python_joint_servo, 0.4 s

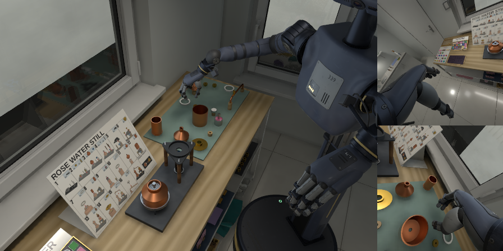R joints -38 51 29 108 55 -48 6, 376 -519 165, 1 2 -100, 99 -14 1, 35, tips 15 22 124, 23 72 125, 6 72 125, -10 40 66, -22 39 60. L joints 50 78 -10 128 83 -99 40, 410 351 521, 0 0 -100, -100 0 0, 96, tips 15 12 123, 21 -106 124, 4 -106 125, -13 -107 122, -28 -104 102. Torso joints 799. Base. Camera 810 645 1077, -26 -70 -66, -94 33 2
right.servo_j([-0.666, 0.896, 0.515, 1.879, 0.953, -0.844, 0.112])
right.gripper.move(0.035)
right.move_thumb(0.015, 0.022, 0.124)
right.move_index(0.023, 0.072, 0.125)
right.move_middle(0.006, 0.072, 0.125)
right.move_ring(-0.010, 0.040, 0.066)
right.move_little(-0.022, 0.039, 0.060)
left.servo_j([0.871, 1.365, -0.180, 2.235, 1.445, -1.735, 0.701])
left.gripper.move(0.096)
left.move_thumb(0.015, 0.012, 0.123)
left.move_index(0.021, -0.106, 0.124)
left.move_middle(0.004, -0.106, 0.125)
left.move_ring(-0.013, -0.107, 0.122)
left.move_little(-0.028, -0.104, 0.102)
torso.move(0.799)
base.move(0.000, 0.000, 0.000)

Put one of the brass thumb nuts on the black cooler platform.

right.servo_j([-0.727, 0.876, 0.511, 1.635, 1.166, -0.661, -0.218])
right.move_thumb(0.015, 0.021, 0.124)
right.move_little(-0.021, 0.039, 0.060)
